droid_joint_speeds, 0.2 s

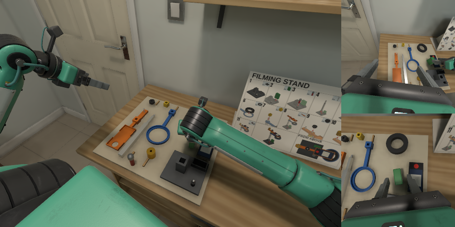R joints 66 -5 -81 95 -144 91 68, 525 215 100, 50 21 -84, 40 -91 0, 50. L joints -34 57 76 134 -96 87 9, 375 536 309, 74 -5 -67, -6 -100 1, 110. Torso joints 602. Base. Head 34 42. Camera 122 50 599, 61 41 -68, 56 -83 0

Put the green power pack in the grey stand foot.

[-0.04, -0.01, -0.05, -0.09, -0.04, -0.09, -0.01, 0.55, 0.00, 0.00, 0.00, 0.00, 0.00, 0.00, 0.00, 0.00, 0.000, 0.000, 0.000, 0.00, 0.00, 0.00]
